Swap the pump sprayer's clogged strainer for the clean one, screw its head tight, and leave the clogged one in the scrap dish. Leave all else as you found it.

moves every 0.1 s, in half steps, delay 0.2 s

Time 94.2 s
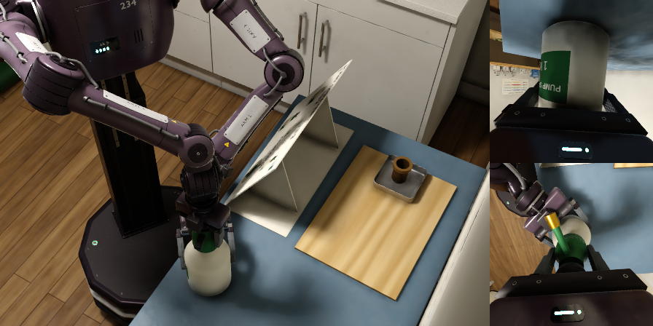C552 R476827453500600500575500434060e410721468 L477852449512534407599500513106e522782544

R498498503500606500500
R499498502500606500500
R497498500500608500500
R497498500498608499500e496524495
R496498502498608499500
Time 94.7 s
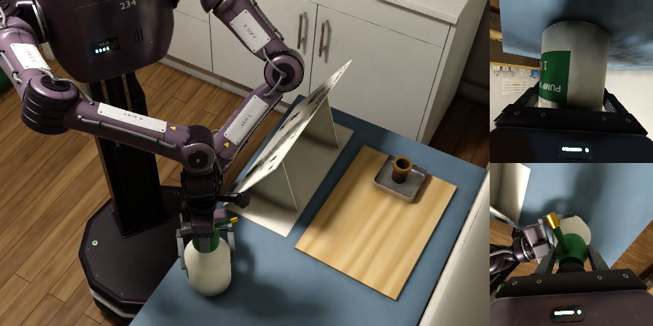C552 R476827453500600500481500402060e408730465 L477852449512534407599500513106e522782544

R496498502500608500500e500520497
R496498502500608500500e505506503
R497498500500608500500e507504505
R499498502500606500500e507504505
R497498500500606500500e507498505
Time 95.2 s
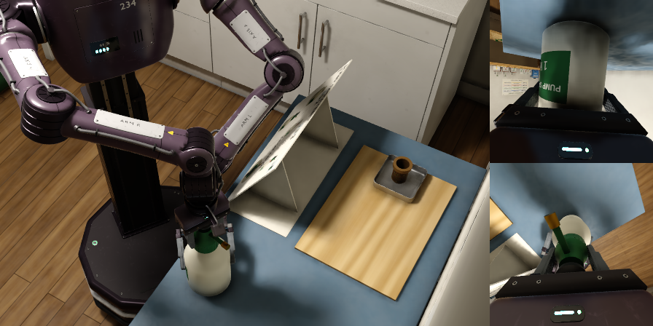C552 R476827453500600500410500457060e407733465 L477852449512534407599500513106e522782544

R496500502499608502500e506500502
R496498502500608500500e505502503
R496498502500608500500e507498505
R496498502500608500500
R496498502500608500500e504508505
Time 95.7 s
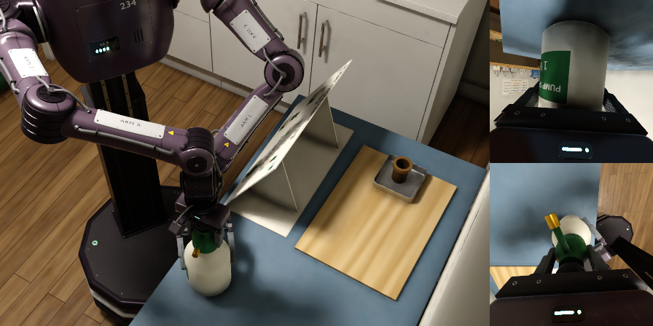C552 R476827453501600500423500564060e407733465 L477852449512534407599500513106e522782544

R496498502500608500500e508494506
R496498502500608500500e507500505
R496498502500608500500e505506503
R496500502500608500500e508500506
R496498502500608500500e507506505
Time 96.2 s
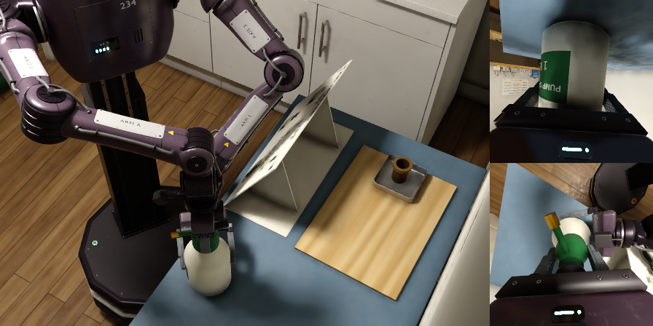C552 R476828453500600500516500599060e406733464 L477852449512534407599500513106e522782544

R496498502500604500500e505508503
R496500502500580500500
R496500502500552500518
R496498502500526500500
R496498502500508500500
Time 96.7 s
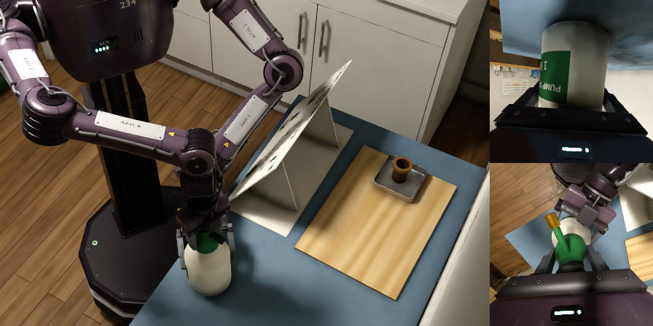C552 R476828453500600500581500559060e407734464 L477852449512534407599500512106e521781544

hold
hold
hold
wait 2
R497484500500472500500e507478505
R497466500500442500500
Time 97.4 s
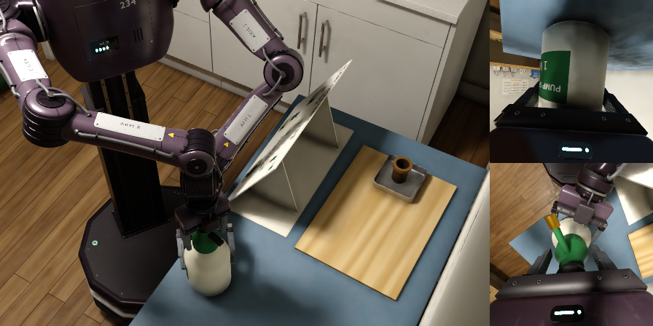C552 R476828453500600500585500553078e406735464 L477852449512534407599500513106e521782544

R499446502500416500500
R496438502500396500500
R496444502500388500500
R496460502500386500500e506448516
R496478502500384500500
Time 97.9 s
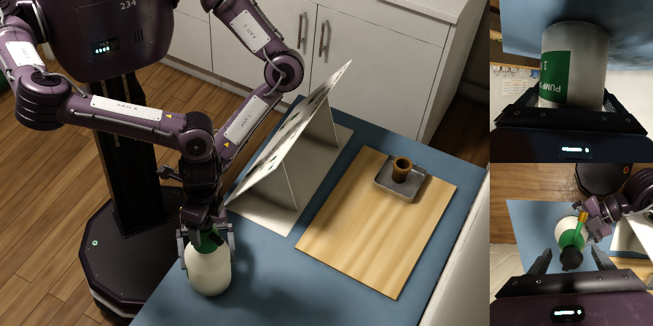C552 R476815453500600500518500598078e406722466 L477852449512534407599500513106e522782544

R497492500500386500500
R499498502500386500500
R496500502500386500500e515470520
R496500502500386500500
R496498502498386499500e511486513
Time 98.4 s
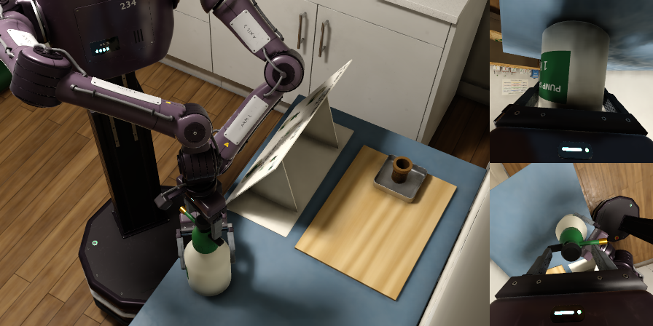C552 R476812453500600500420500560078e408712470 L477852449512534407599500513106e522782544

R496498502498386499500e505500503
R497498500500386500500e504504501
R497498500500386500500e504504501
R496498502500384500500e503502502
R496498502500384500500e503502502
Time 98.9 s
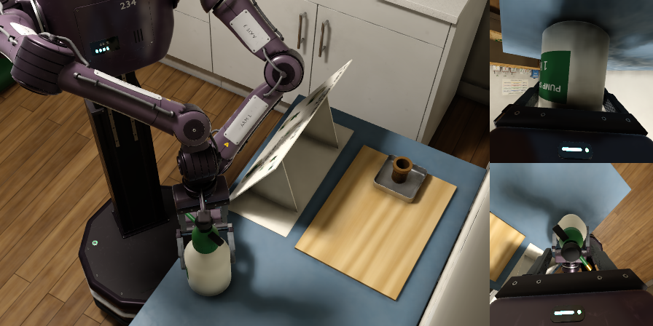C552 R476812453500600500410500456078e409709472 L477852449512534407599500513106e522782544

R497498500500386500500e506504502
R497498500500386500500e504504501
R498500503500386500500e503506500
R498500503500386500500e501506498
R496498502500386500500e501506498
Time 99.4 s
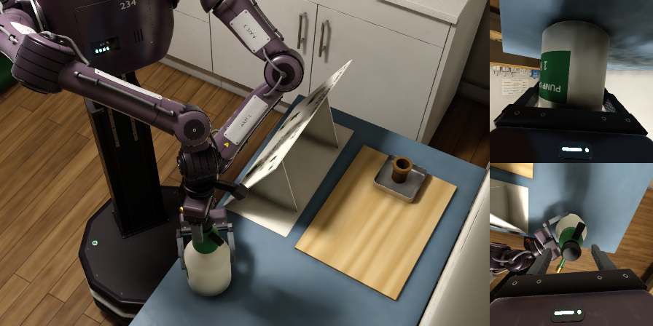C552 R476812453500600500500500400078e409709472 L477852449512534407599500513106e522782544

R497498500500386500500e500504500
R496498502500384500500e503506500
R496498502500384500500
R496500502500390500500
R497504500500412500500
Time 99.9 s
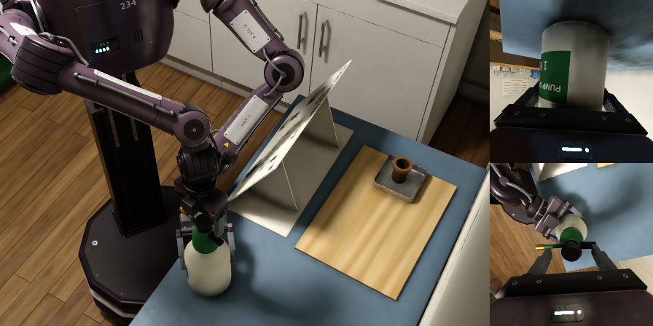C552 R476812453500600500589500455078e409708473 L477852449512534407599500513106e522782544

R497512500500438500500
R496536502500468500500
R496554502
R497556500
R499546502
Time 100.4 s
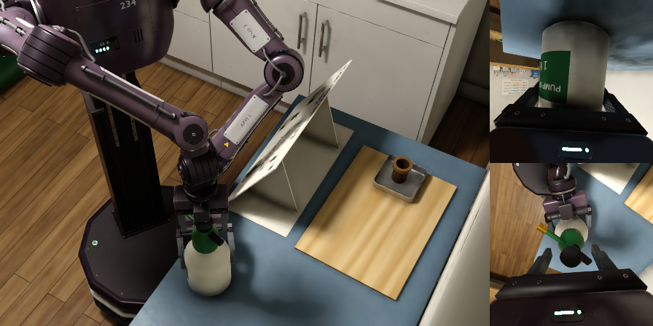C552 R476820453500600500600500503078e412709475 L477852449512534407599500513106e522782544

R496530502
R496514502498500499460
R496504502500500500460
R496500502500500500460
R497498500500500500460
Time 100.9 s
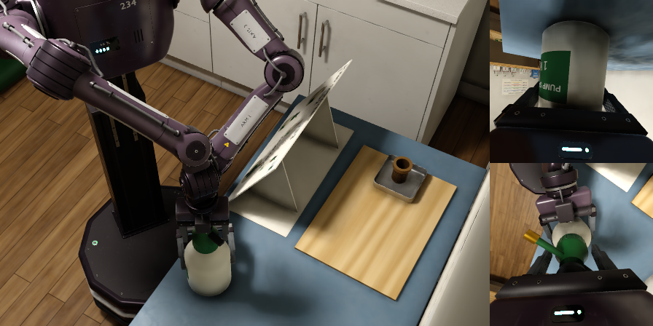C552 R476828454500600500600500503071e414714474 L477852449512534407599500513106e522782544

R497498500500500500460
R497498500500500500490
R497498500498504499490
R496498502500522497490
R497498500501544498500
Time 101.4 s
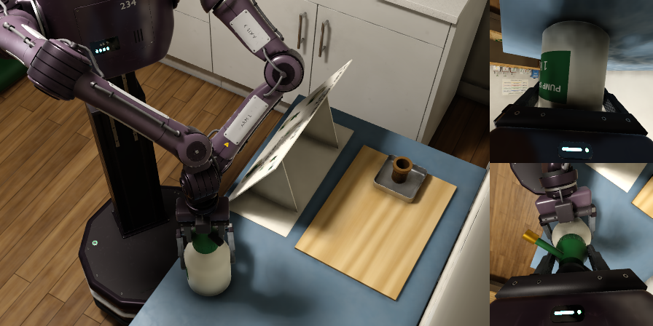C552 R476828453500600500600500502060e414714474 L477852449512534407599500512106e522782544

R497500500500574500500e487542476
R497500500500596500500
R496500502501604498500
R496498502500606497500
R496500502498606499500
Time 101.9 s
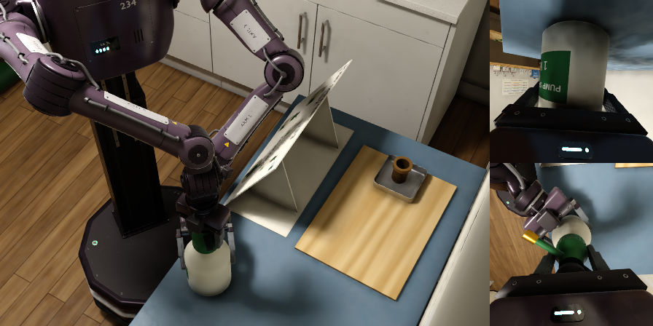C552 R476828453500600500576500435060e411722469 L477852449512534407599500513106e522782544

R497500500500606500500
R497500500500606500500
R497500500498606499500
R496500502498606499500
R496500502498608499500e496522495
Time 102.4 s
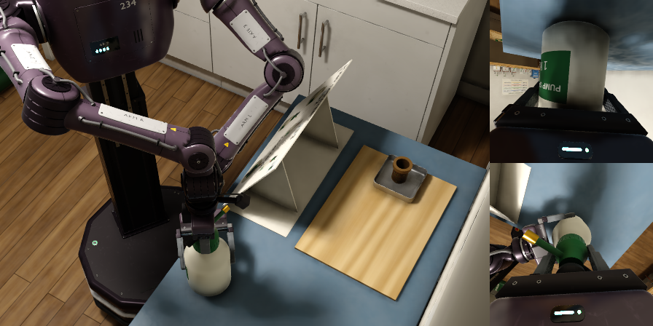C552 R476828453500600500484500401060e408731465 L477852449512534407599500513106e522782544

R497500500498606499500
R497500500500606500500e505506503
R497500500500608500500e507502505
R498500503499606502500e508502503
R496500502499606502500e508498503
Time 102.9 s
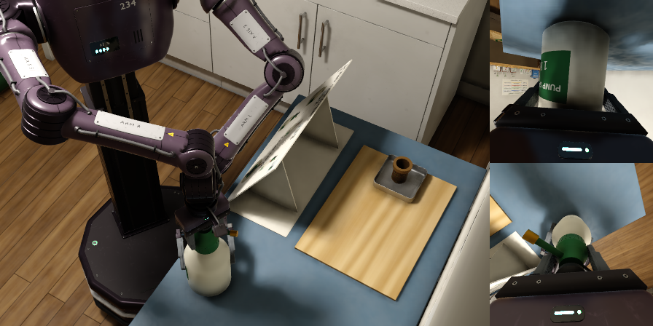C552 R476828453500600501411501454060e407734465 L477852449512534407599500513106e522782544

R496500502499606502500e508502503
R496500502500606500500e505504503
R496500502500604500500e505506503
R496500502499590502500e509502504
R496500502500574500500e507500505
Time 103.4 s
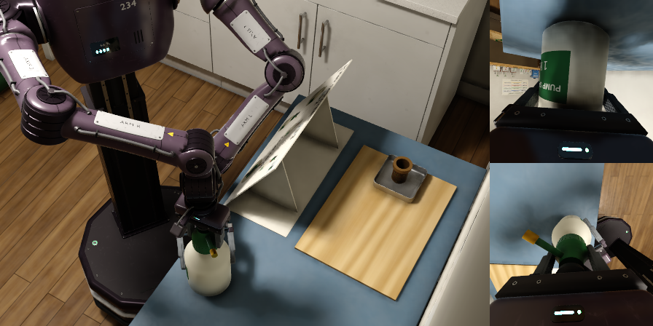C552 R476828453501600500414501551060e406734464 L477852449512534407599500513106e522782544

R496500502500556500500e508496506
R496498502500542500500
R496498502500534500500
R497498500500528500500
R499498502500522500500
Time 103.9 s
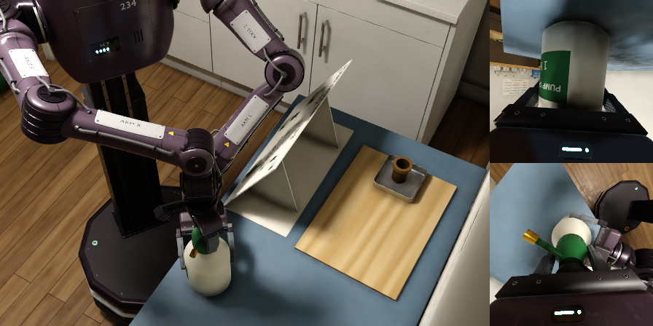C552 R476828453500600500459501591060e406734464 L477852449511534407599500512106e522782544

R499498502500518500500
hold
hold
hold
R497498500500506500523 L499498502498494499510
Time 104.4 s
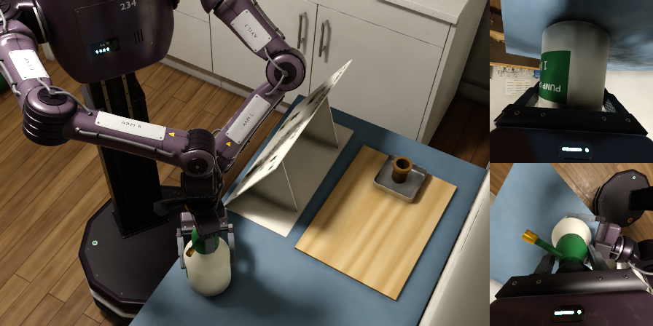C552 R476828453500600500467500594060e407735465 L477852449509534407599500510106e523781544

hold
hold
L499498502
hold
R496500502
R496490502
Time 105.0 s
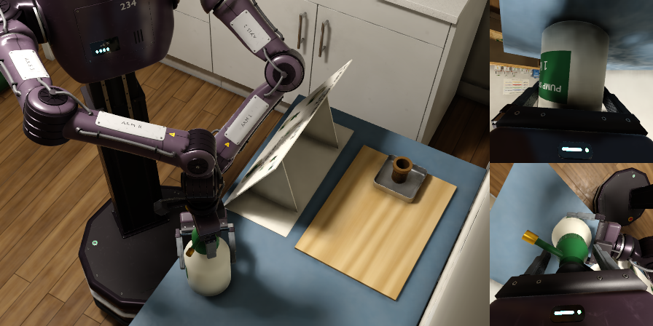C552 R476828453500600500469500595084e407735465 L477852449511534407599500512110e522782544

R496474502500498500500e500476500
R496448502500492500500e498450503
R496422502500488500500e499432509
R493418503500488500526e496438509 L496498512
R487430498500492500500e491444509 L495496524
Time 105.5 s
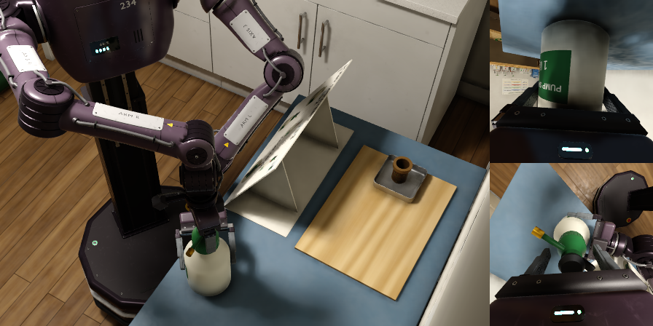C552 R476818453500600500465500594084e406725465 L477852449512534407599500513110e521782544

R466446489500492500500e473450500 L493494537509500501500
R437456475500490500500e445458488 L493486544520500502500
R415466467500488500500 L494474540528500502500
R405474462500488500500 L494464530531500505500
R400480461502488501500 L493460520529500504500
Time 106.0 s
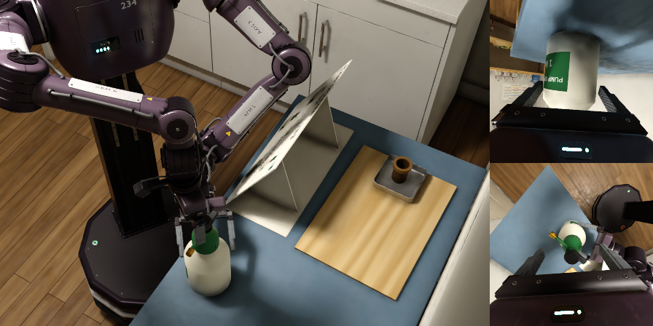C552 R464803448500600499456501590110e393711463 L476849459511546412599500513110e528777548

R400484461502488501500 L496464512525500503500
R403486461500488500500e422486496 L500468507522500503500
R403490461500488500500e426486501 L500472507520500502500e512492521
R402492462500488500500e429492504 L499474504518502503500e504500512
R405494462500490500500 L499478502518502503500
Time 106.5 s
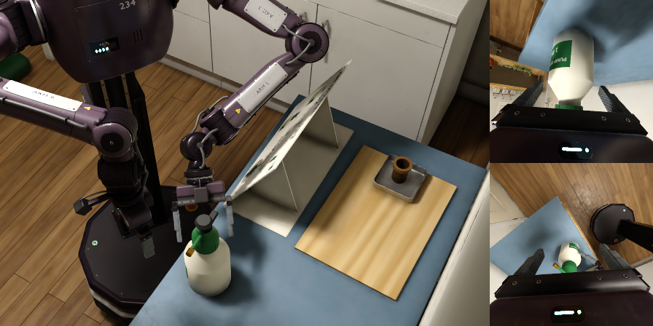C552 R437799437501600500445500584110e369707461 L475840462510566425599500513110e535771556

R420496468500492500500 L500480503518500503500
R443496480499494502500 L500478503516500502500
R468498490499496502500 L500480503516500502500
L502480501516500502500
L504478501516500502500
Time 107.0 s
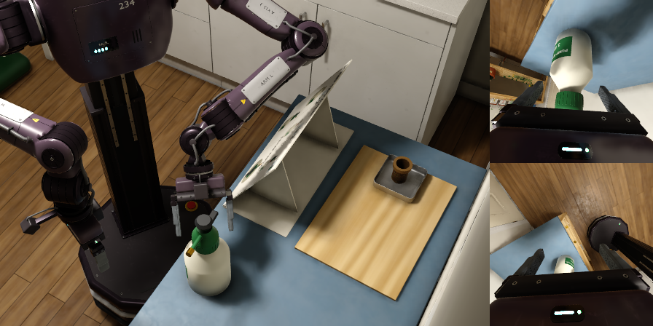C552 R418798429501600500439501579110e355707463 L475833461508576436599501512110e533775556

R500498503 L502478501519500501500
L500476500519500501500
L498472499519500501500
L497472498520502502500e488464438
L498472496520502502500e502436435
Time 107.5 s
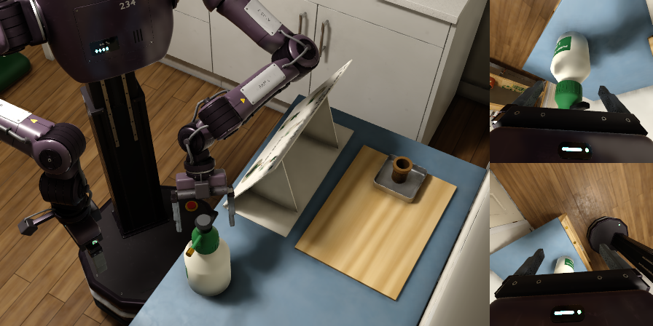C552 R418798429500600500439501579110e354707463 L476827461506586449599500513110e527777546

L502472497522500501472e503416436
L501468496523500502500e499404438
L501458491528500502500e490382434
L501452488535500503500e472372432
L499448484538500505500e456380437
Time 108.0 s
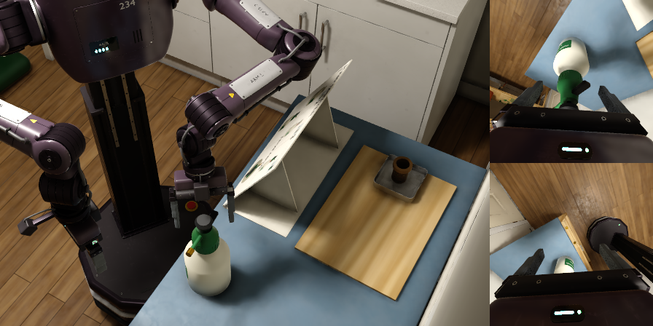C552 R418799429500600500439501579110e354707463 L476818458504595469599500512098e527753529

L497450483535500505500e442398447
L499458484529500504500e439422454
L500472490519500504500e452444471
L500484497510500503500e468470482
L502492501
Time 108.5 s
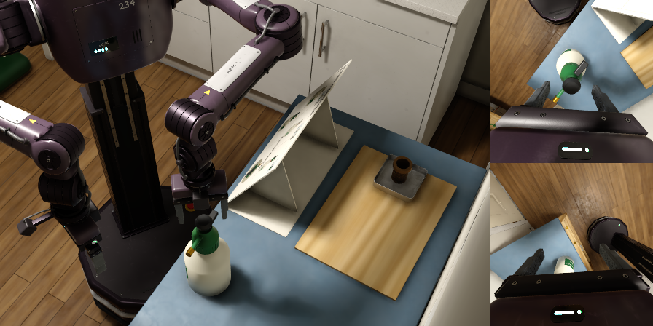C552 R418799429501600500439501579110e354707463 L476807453501600498599500512082e514727516

hold
hold
hold
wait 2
R502498504 L501500506
R505498503 L503500507
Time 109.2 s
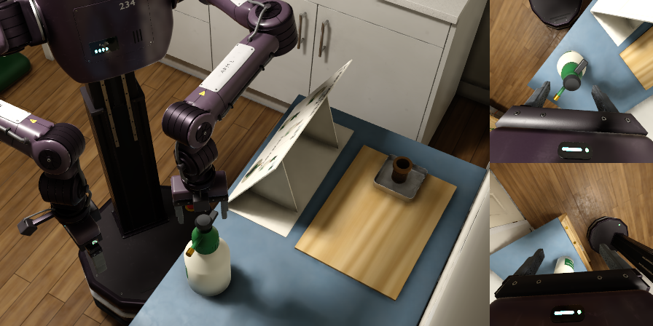C552 R418799429500600500439501579110e354707463 L476806453500600500599500512082e513726516

hold
hold
hold
L500514503500500500496e492500494
L500534503e491496496
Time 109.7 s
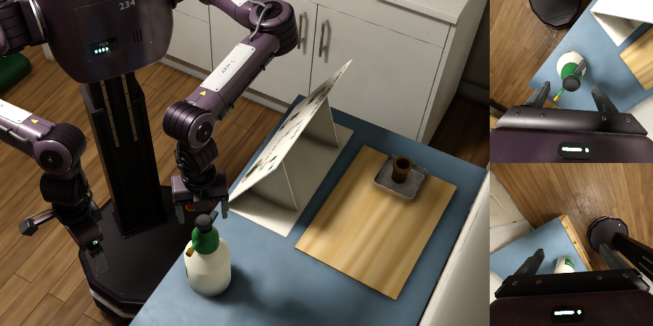C552 R419798429500600500439501579110e355707463 L476806453500600500599500512082e513726516

L500560503e486498492
L502578504e482506487
L502574504e485518487
L501558506
L499536504
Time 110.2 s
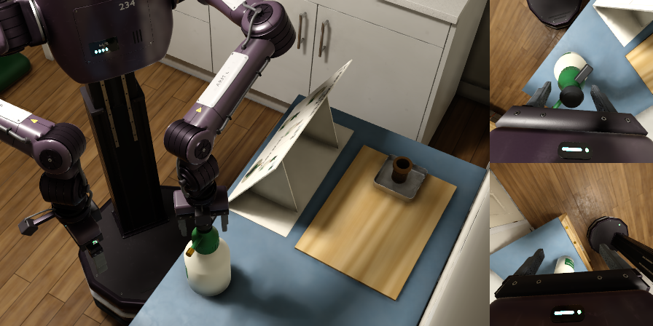C552 R419798429501600500439501579110e355707463 L476823453501600500599499512078e510727514

L500518503
L500508503
hold
hold
L502498504500500500460
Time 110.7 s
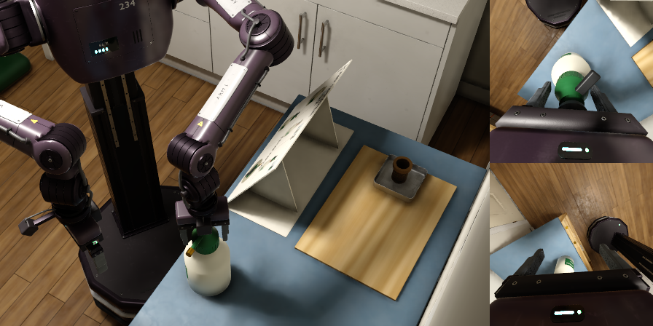C552 R418798429501600500439501579110e355707463 L476829453500600500599500512078e510730513

L502498504500500500460
L502498504500500500460
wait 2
L499498504500500500460
L500498503500500500460
L500498503500500500490
L500498503500500500490
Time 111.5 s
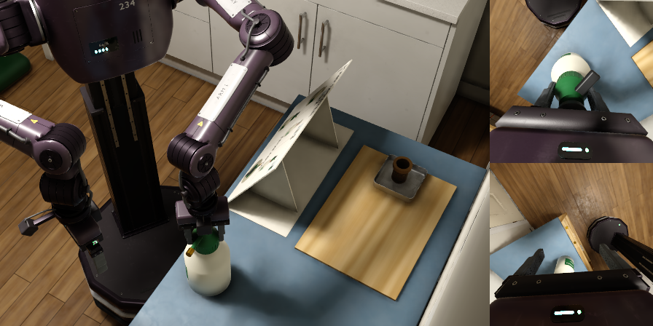C552 R419798429500600500439501579110e355707463 L476829453501600500599499512060e510730513

L499498504500500500490
hold
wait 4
L500488503
L505476503
L524472505
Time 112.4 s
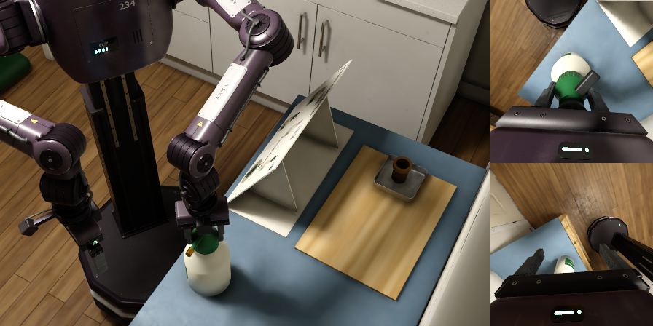C552 R419799429500600500439501579110e355707463 L476828453501600501599499512060e510730513

L549474507
L579478509499502502500
L601482510e536486528
L607484515500504500500e534486529
L608484517e532488530
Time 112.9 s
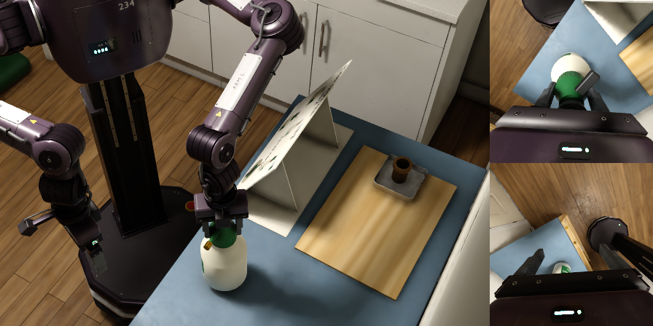C552 R419798429501600500439501579110e355707463 L492823454500600500599500511060e518726519

L606488523500502497500e533492533
L605490525498502499500e530496531
L604492527500504500500e525498527
L603492531e522498525
L602492536e520496527
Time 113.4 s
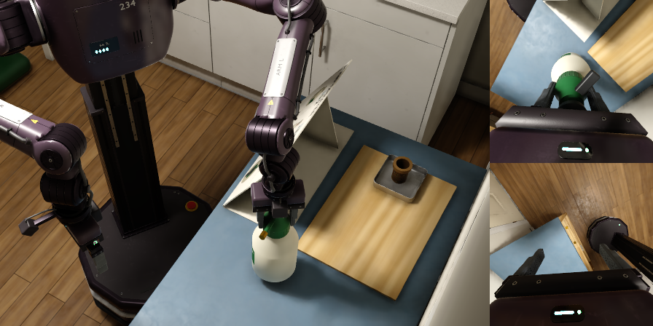C552 R419798429500600500439501579110e355707463 L522820460500600500600500508060e528723530

L600494539498502499500
L599498543500504497500
L597498547501504498500e520518527
L593498551e518520523
L593502556500502500500e515514523
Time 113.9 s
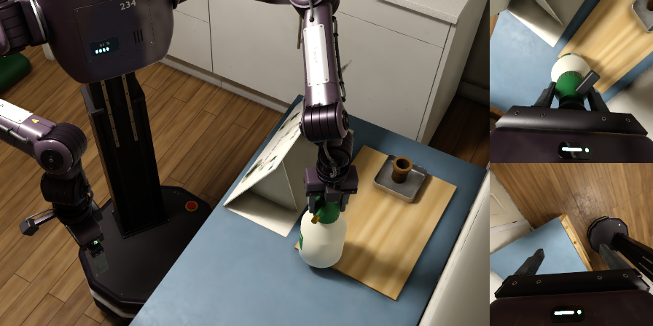C552 R419798429500600500439501579110e355707463 L550820470500600500600500505060e535724540

L589502558e514514522
L585504563500502500500e514520522
L580508571501504498500e514520525
L573510574
L557514565500502500500
